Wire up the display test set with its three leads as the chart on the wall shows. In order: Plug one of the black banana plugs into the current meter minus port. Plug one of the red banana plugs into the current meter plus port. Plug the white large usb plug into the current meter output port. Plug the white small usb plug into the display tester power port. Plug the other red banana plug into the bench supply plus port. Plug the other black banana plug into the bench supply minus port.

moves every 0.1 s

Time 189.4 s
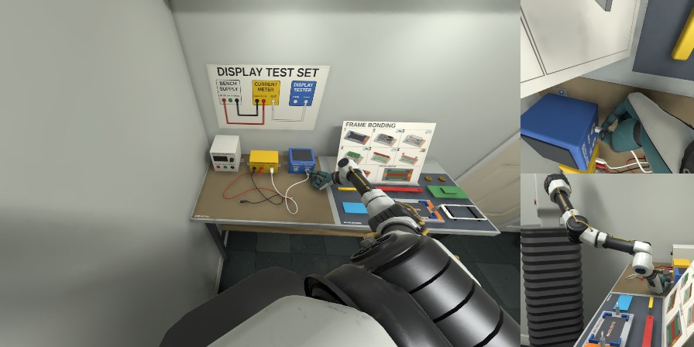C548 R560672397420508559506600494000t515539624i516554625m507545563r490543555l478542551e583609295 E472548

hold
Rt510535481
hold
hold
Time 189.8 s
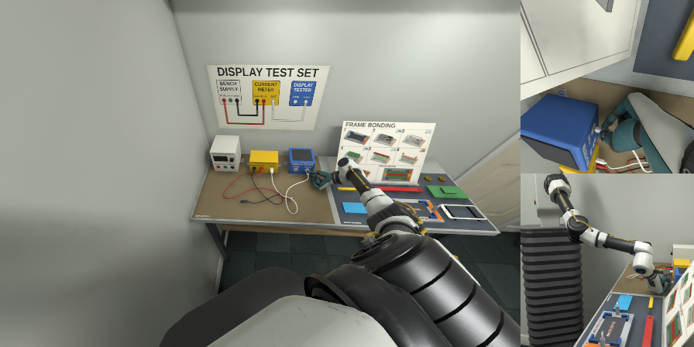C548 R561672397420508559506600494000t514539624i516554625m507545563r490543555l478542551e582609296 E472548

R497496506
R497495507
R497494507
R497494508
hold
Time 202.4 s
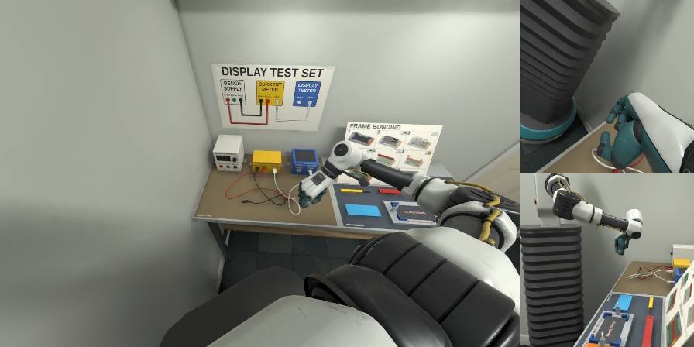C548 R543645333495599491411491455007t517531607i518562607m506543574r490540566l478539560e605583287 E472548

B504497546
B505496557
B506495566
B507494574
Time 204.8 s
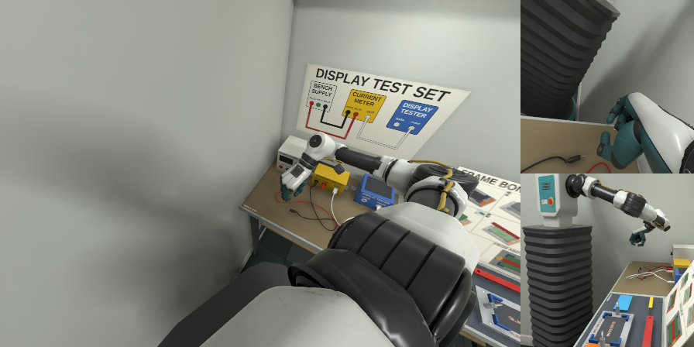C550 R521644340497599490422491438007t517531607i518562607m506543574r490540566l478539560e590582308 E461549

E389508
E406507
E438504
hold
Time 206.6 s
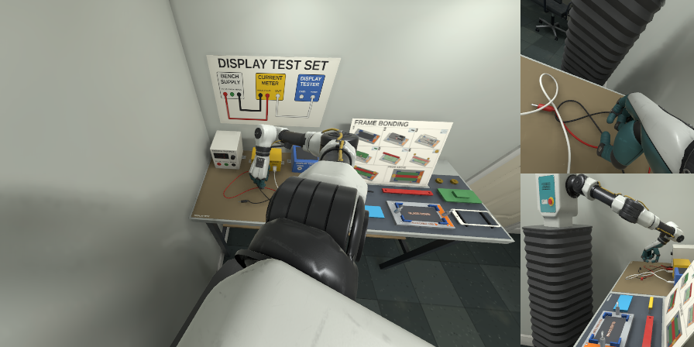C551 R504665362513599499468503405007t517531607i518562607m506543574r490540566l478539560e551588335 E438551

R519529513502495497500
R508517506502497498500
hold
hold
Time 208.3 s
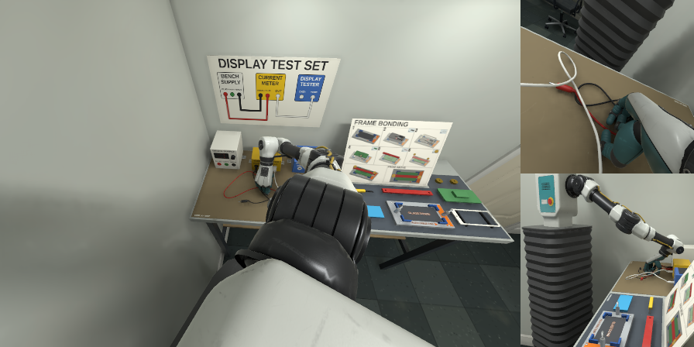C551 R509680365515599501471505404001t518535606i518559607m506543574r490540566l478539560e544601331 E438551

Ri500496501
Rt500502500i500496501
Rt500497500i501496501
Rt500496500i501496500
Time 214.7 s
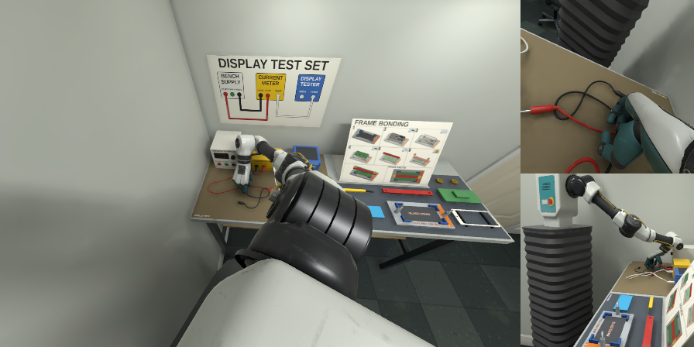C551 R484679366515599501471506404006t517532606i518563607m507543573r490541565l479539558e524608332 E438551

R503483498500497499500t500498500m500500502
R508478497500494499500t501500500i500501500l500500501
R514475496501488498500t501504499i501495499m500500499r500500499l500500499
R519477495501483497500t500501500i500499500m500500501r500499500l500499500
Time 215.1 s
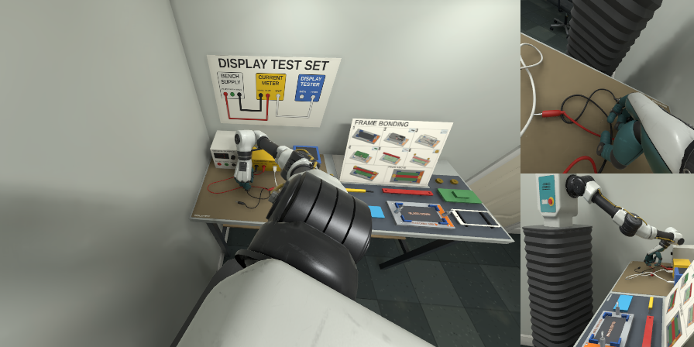C551 R487671366516599504481507402005t518533606i518562607m507543573r490540565l478540559e528606333 E438551

R518484495501483497500t500504499i501497499m500500499r500500499l501500499
R515492496501485497500t500498500i500500501m500500501r500500501l501500501
R512497496501487498500t500502499i500496499m500500499r500500499l500500499
R512498496501487498500t500504498i501494498m500500497r500500497l500500497
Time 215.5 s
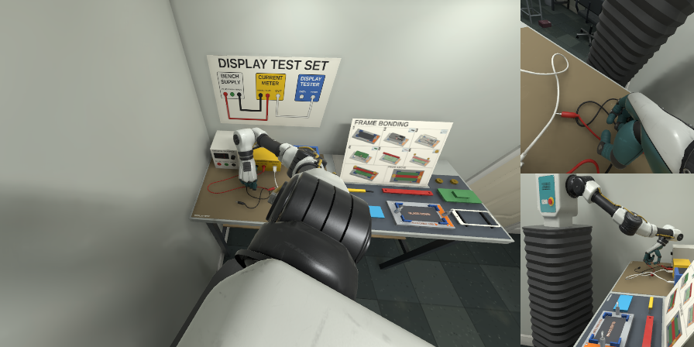C551 R493669365518598509501508400002t518534605i518560607m507543573r490540565l479539559e533604333 E438551

R512498496501488498500t500499501i500501501m500500501r500500501l500500501
R512499496501488497500i499503501r500500502l500500502
R512499496501488497500r500500502l500500502
R512499495501488498500
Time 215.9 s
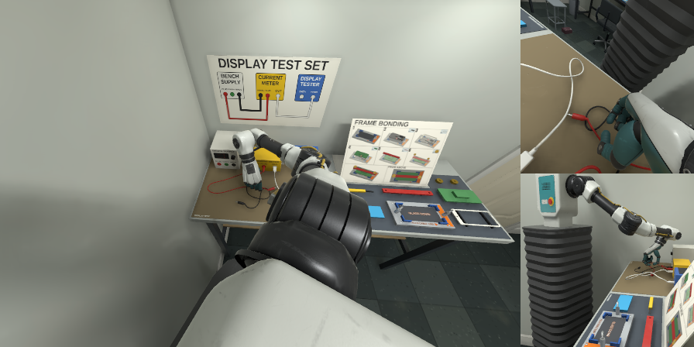C551 R498669364519597513517509402004t518533606i518562608m507543574r490540566l478539560e535603333 E438551

R512498496501488498500
R512499496501488498500
R511499496501488498500
R512499496501487498500
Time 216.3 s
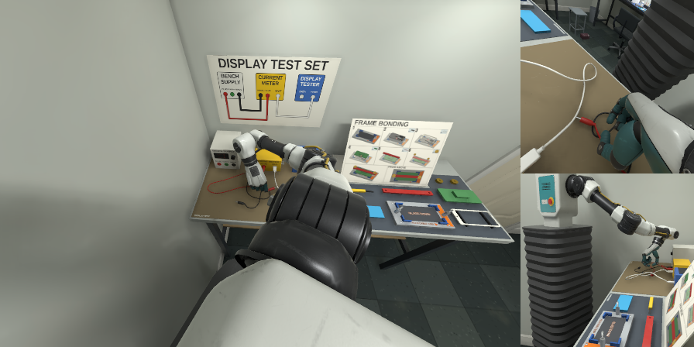C551 R502669363519597517532510406005t518533606i518562608m507543574r490540566l478539559e539602332 E438551

R513498496501487498500
R512499496501487498500
R508499497
R503499498500496499500
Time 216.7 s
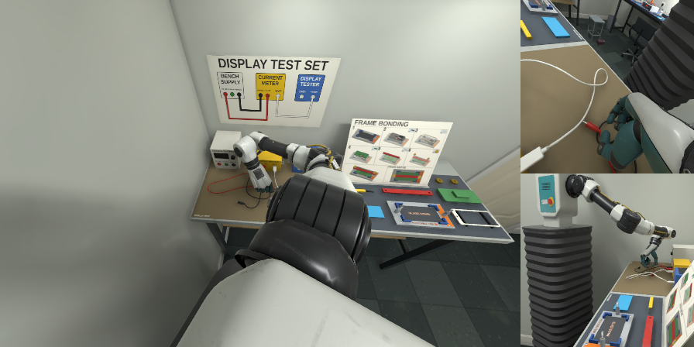C551 R506669362518596521545511412005t518533606i518562608m507543574r490540566l478539559e543600332 E438551

R500498499
hold
hold
hold
R504506501500504500500
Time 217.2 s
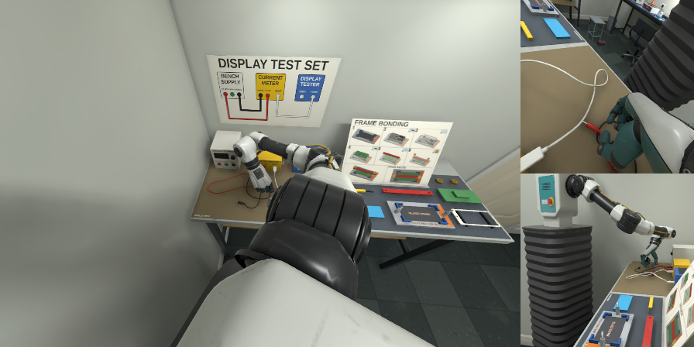C551 R506669362519596521546510412005t518533606i518562608m507543574r490540566l478539559e543600332 E438551

R508513503500507500500
R510520504500508500500
R508521503501506500500
R504520501501504500500
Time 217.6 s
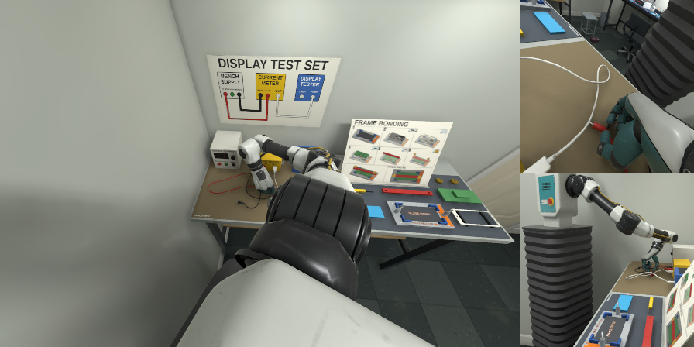C551 R509675363520596519538510408005t518533606i518562608m507543574r490540566l478539559e542602331 E438551

R501518499
R500510499
hold
R499500500
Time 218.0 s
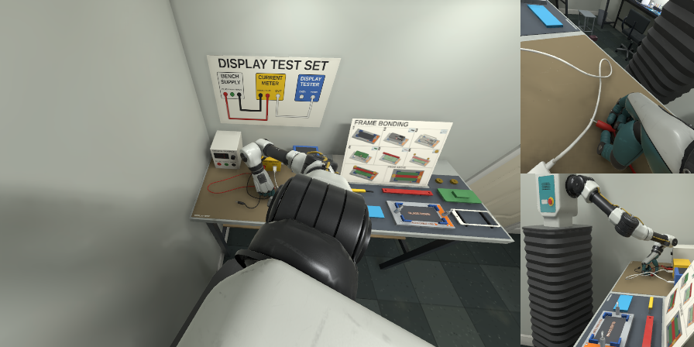C551 R510680364521596519537510408004t518533606i518561606m507543574r490540566l478539559e541605330 E438551

Ri500501502
hold
Rt499505500i500497502
hold
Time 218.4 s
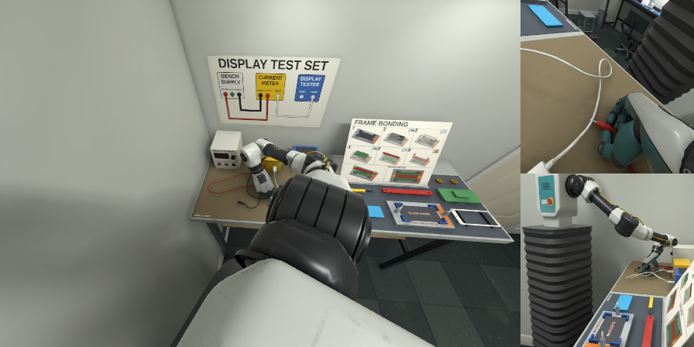C551 R510680364521596519537510407002t517535607i518560607m507543574r490540566l478539559e541605330 E438551

R499499500t500504500i500496501
Rt501499499i500499500
Rt501503497i501496498m500500498r500500498l501500498
R499499500t501507495i501493496m500500497r500500497
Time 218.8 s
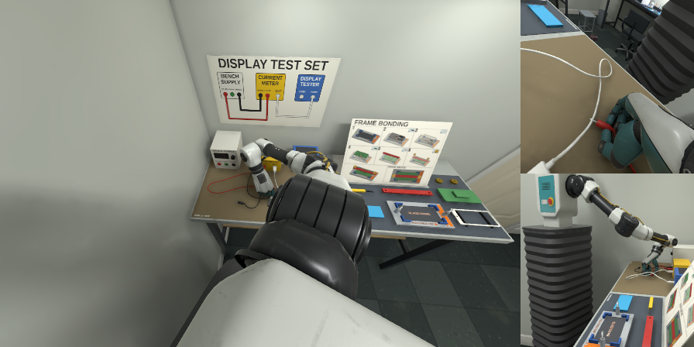C551 R510680364521596519537510408000t518535606i519558607m507543573r490540565l479539558e541605330 E438551

Rt500508495m500500497r500500497l501500497
Rt500508497i501492497m500500497r500500497
Rt500506498i501494498m500500497r500500497l501500498
Rt501503500i501496499m500500497r500500497l500500498
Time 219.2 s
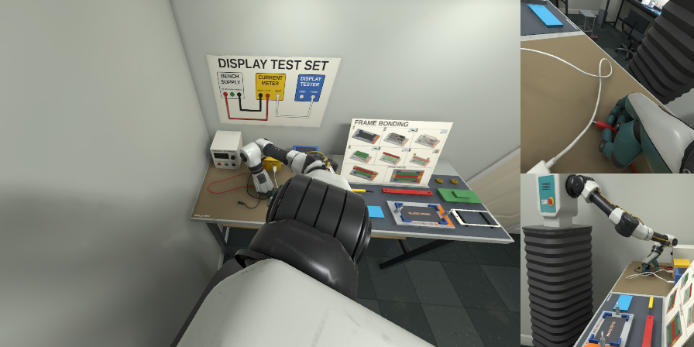C551 R510680364520596519537511408000t517536606i518558607m507543569r490540561l479539556e541605329 E438551

Rt501502499i501497498m500500497r500500497l500500498
R497497499t501504498m500500497l500500498
R488491498501497502500t501506497i501495497m500500497r500501497l500501498
R475485497502493505500m500500497
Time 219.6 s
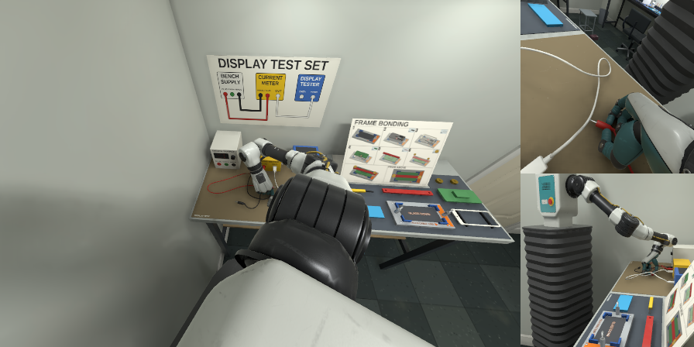C551 R507679363519596520538512408000t518536606i519558607m507543565r490540558l479540553e540605329 E438551

R460481499506486511500t501506497i501494497m500501498l500501498
R448482502508480516500m500501498r500501499
R441484505511475519500t501507497i501493497m500501499l500501499
R439487507511473520500t501509496i501492496m500501499r499501499
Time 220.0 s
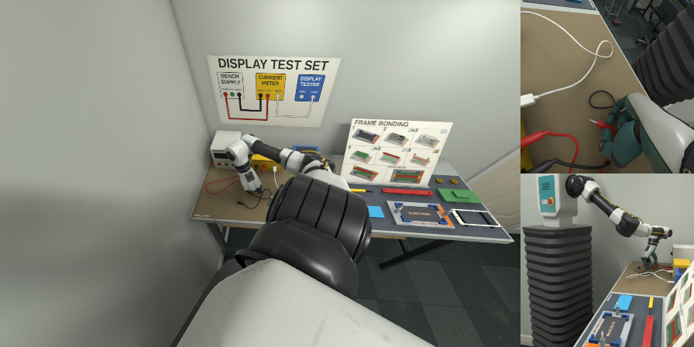C551 R487673365493594532556530423000t518536606i519557607m507544563r490541557l478541551e539605330 E438551

R438490509513472520500t500506497i500494497r499501499
R439493511513472520500
R440495513514472519500i501494497r500501499
R441496514514472519500t501508496i502493496
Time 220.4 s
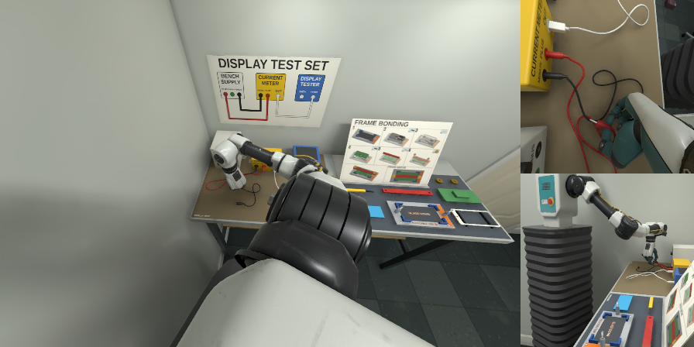C551 R464670370457582537568557453000t518536606i518558607m507545563r490542556l478541551e534609329 E438551

R443499515515472518500t501509495i502491495
R446501516514474517500t501511494i502490494
R457505516511481512500t502512494i502488493
R470506515507488508500t502513493i502487492
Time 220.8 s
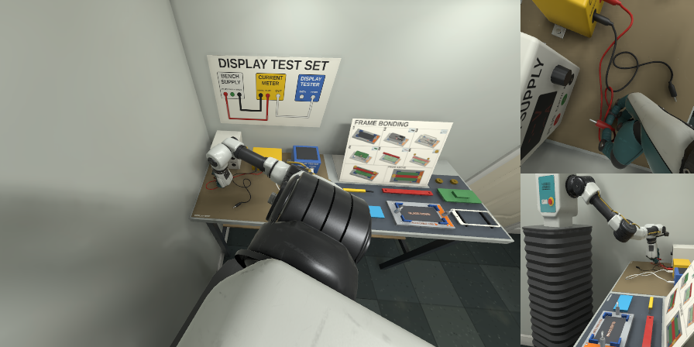C551 R444671376432566532565574484000t518537606i520558607m507545563r490543556l478541551e528614326 E438551

R484505510504494504500t502514492i502486492
hold
Rt501510495i501490495r500501500l500501500
Rt500506497i501494497
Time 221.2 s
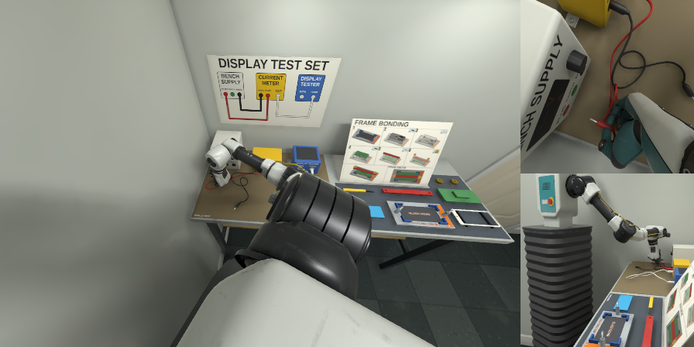C551 R441672377429564531563576488000t518537606i518557608m507545563r490543556l478542551e525615325 E438551

hold
Ri501493497
R500499499
hold
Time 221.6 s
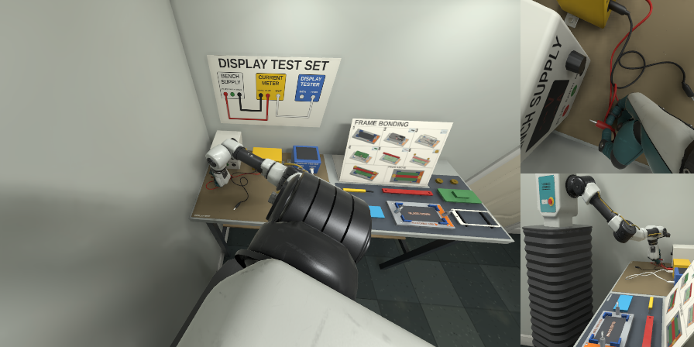C551 R441672378429564531563576488000t518537606i518557608m507545563r490543556l478542551e525615325 E438551

R500499500
hold
hold
hold
R501498507502499500500
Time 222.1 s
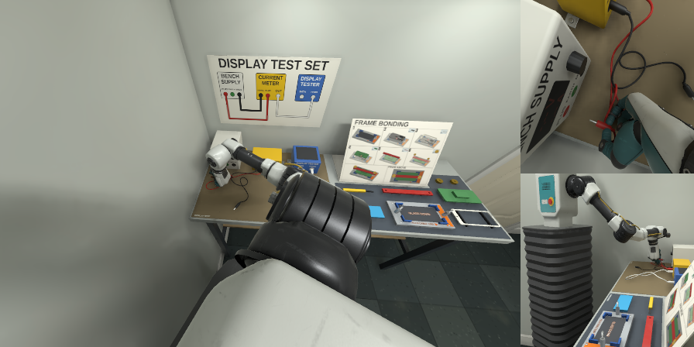C551 R441672378430564531563576488000t518537606i518557608m507545563r490543556l478542551e525615325 E438551

R502498515503498500500
R503498521503498500500
R502498521502498500500
R502498517
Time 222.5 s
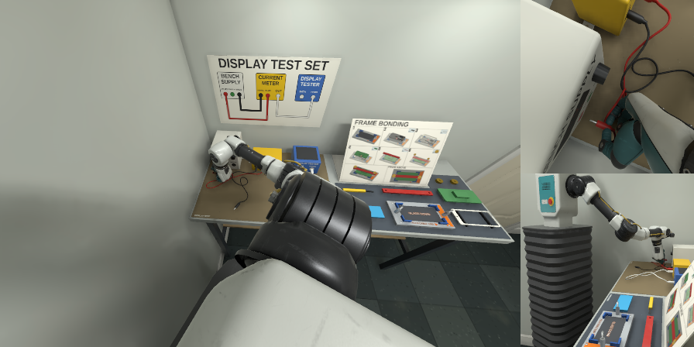C551 R442672385429563531564577492000t518537606i518557608m507545563r490543556l478542551e524613327 E438551

R501498513501500500500
R500498508
R500499505
R500499503
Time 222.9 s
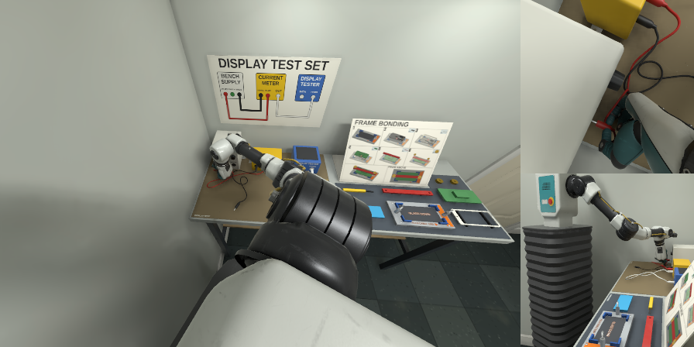C551 R442672389429562532564577492000t517536606i518557608m507545563r490543556l478542551e522612328 E438551

R500498502
R500498501
hold
Rt501508497i501492496
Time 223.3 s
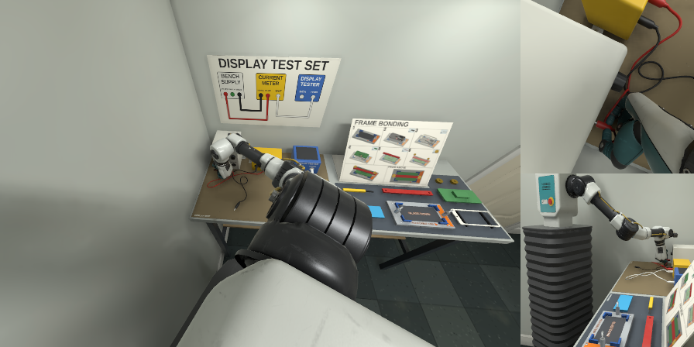C551 R442672390429562532564577492000t517537606i518557608m507545563r490543556l478542551e522612328 E438551

R500498500t502509496i502491495
Rt502511495i502489494
R500498501t502513493i503487492
R500498503t502515492i503486491
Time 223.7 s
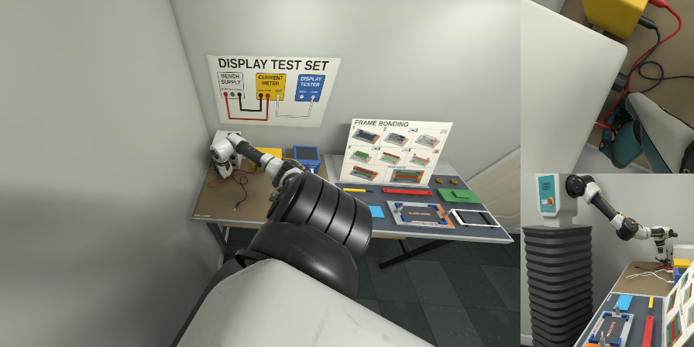C551 R442672390429562532564577492000t517537606i518557608m507545563r490543556l478542551e522612329 E438551

R500498506t502515491
R500498508
R500497509i503485491
R500497509
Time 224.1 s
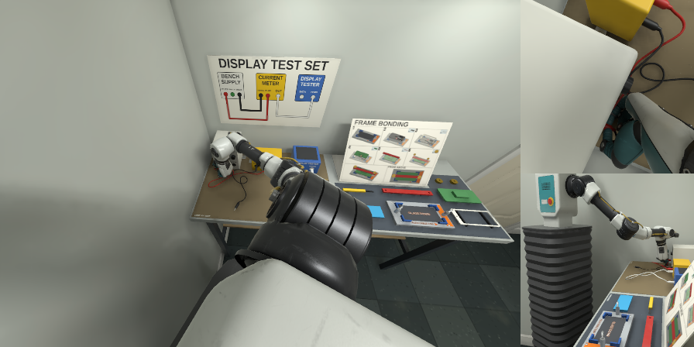C551 R442672392429562532564577492000t516538606i518558608m507545563r490543556l478542551e521612329 E438551

R500496510
R499496510
R499496510
R499497508
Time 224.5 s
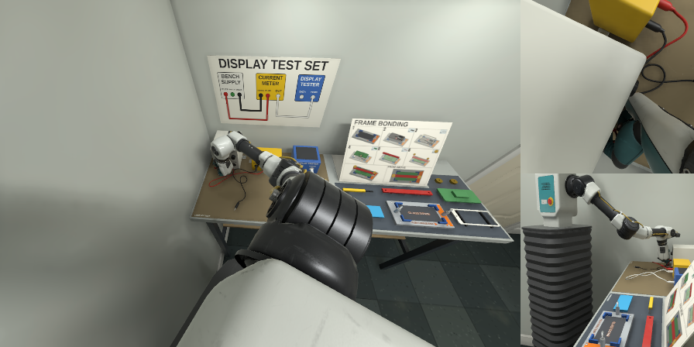C551 R442672394429563532564577491000t515538605i518558608m507545563r490543556l478542551e519611330 E438551

R499496508
hold
hold
R499497504
R499498501
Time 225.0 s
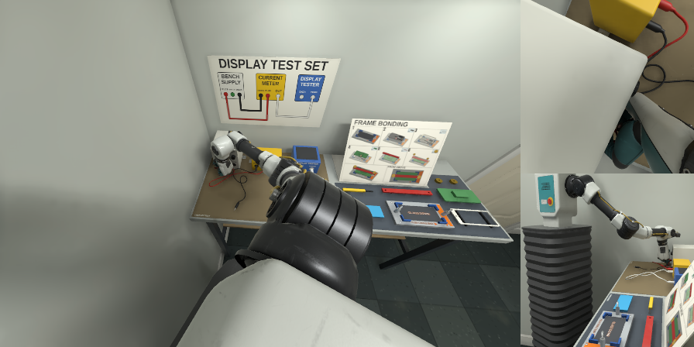C551 R442671394429563532564577491000t515538605i518558608m507545563r490543556l478542551e519611331 E438551

R499498498
R499498496
hold
R499498497
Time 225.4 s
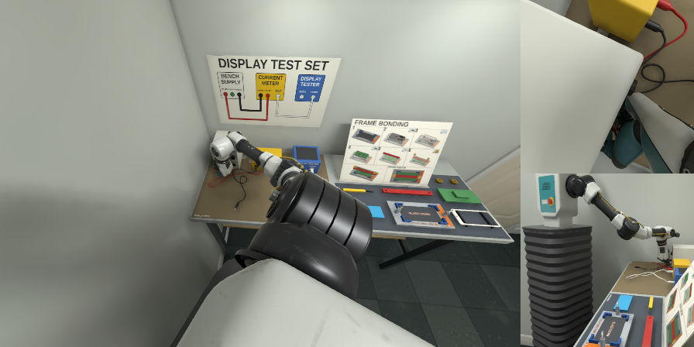C551 R442672392429562532564577492000t516537606i519558608m507545563r490543556l478542551e520611329 E438551

Rt503511494i502488493
Rt502506497i501492496
hold
Rt501506497i501494496m500500501l501499500
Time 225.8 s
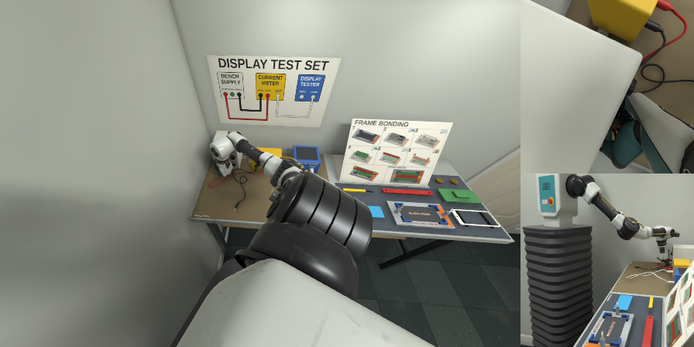C551 R442671392429562532564577492000t517537606i518558608m507545563r490543556l478542551e520611329 E438551

R500498499t501501499i501498498m500499505r500500503l501498502
R500498500t501495501i500504499m500499509r500496506l501498506
R500498501t500493502i499505500m499501507r500497508l501498507
R503495499t500493502i499505500m499500506l500499505
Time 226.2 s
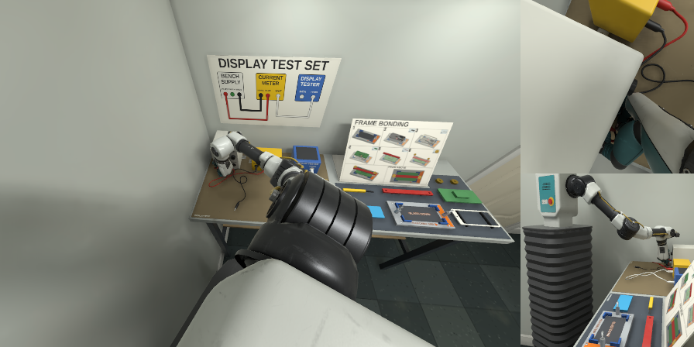C551 R442671392429562532564577492005t518533607i518561607m506544570r490540562l479540556e520611329 E438551

R509491495t500497500i499504500m500500502r500500504l500499503
R514484488m500500502
R515479482i500501500m500500501
R512476477i500499500
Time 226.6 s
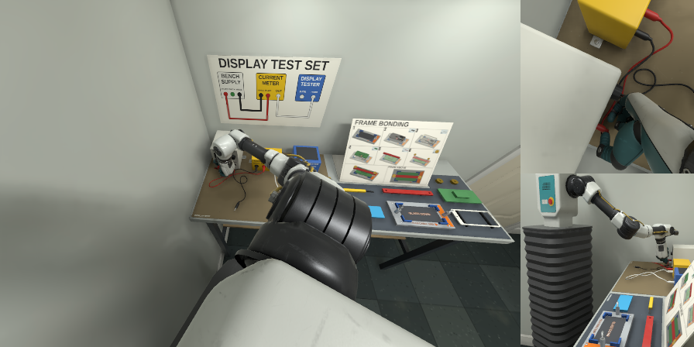C551 R446667389429562532564577492010t517530607i518565608m506544573r490540566l479539559e527609330 E438551

R507478475m500499501
R503483480
hold
hold
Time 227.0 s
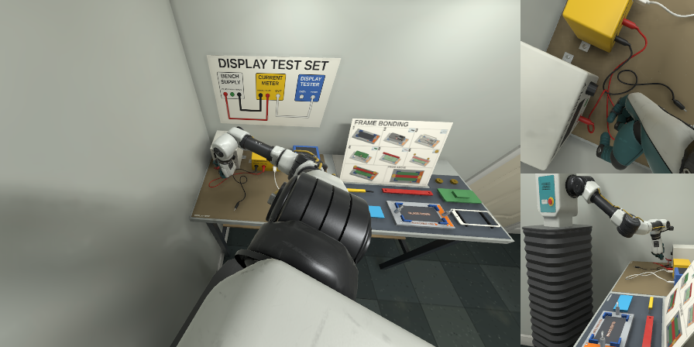C551 R448661382429562532564577492009t518530607i518564608m506543574r490540566l479539559e533606331 E438551

R500499499
hold
R500497499t500501500
R499490499498504501500t500503499i500497499m500500499
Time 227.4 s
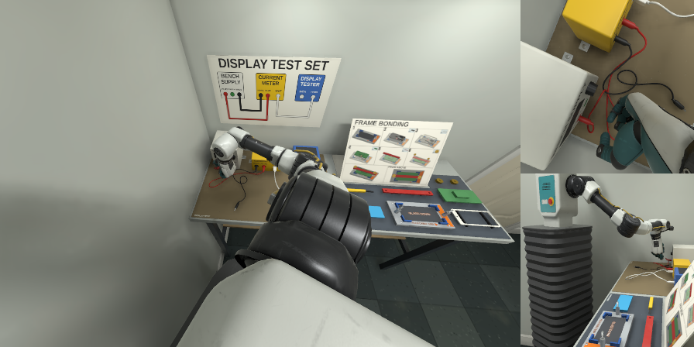C551 R448661382429562532564577492009t518530607i518564608m506543574r490540566l479539559e534606331 E438551

R499481498496510504500t500502500i500498500m500501500
R499476498493518507500t500503499i500497499m500500499
R499476497491525509500t500499500i500500501m500500501
R499477497489529511500t500502499i500497499m500500499r500500499
